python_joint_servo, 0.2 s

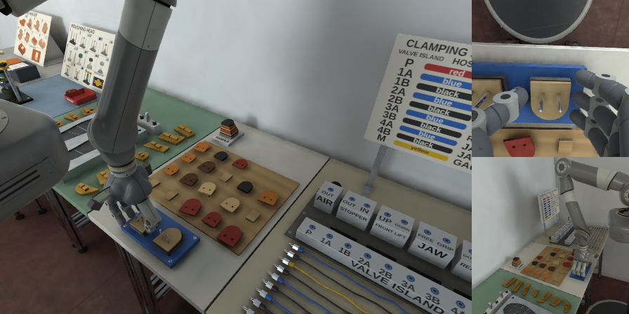R joints 16 65 13 140 31 -33 -101, 309 8 853, 3 1 -100, 20 98 2, 59, tips 0 -42 176, 30 39 178, 0 40 178, -30 40 178. Torso joints 981. Base. Camera -42 -445 1451, 72 35 -60, 44 -90 1
arm.servo_j([0.275, 1.134, 0.220, 2.450, 0.543, -0.568, -1.767])
arm.gripper.move(0.059)
arm.move_thumb(0.000, -0.042, 0.176)
arm.move_index(0.030, 0.039, 0.178)
arm.move_middle(0.000, 0.040, 0.178)
arm.move_ring(-0.030, 0.040, 0.178)
torso.move(0.981)
base.move(0.000, 0.000, 0.000)

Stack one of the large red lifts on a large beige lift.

arm.servo_j([0.272, 1.035, 0.214, 2.500, 0.535, -0.507, -1.779])
arm.gripper.move(0.060)
arm.move_thumb(0.000, -0.043, 0.176)
arm.move_index(0.030, 0.040, 0.178)
arm.move_middle(0.000, 0.041, 0.178)
arm.move_ring(-0.030, 0.039, 0.178)
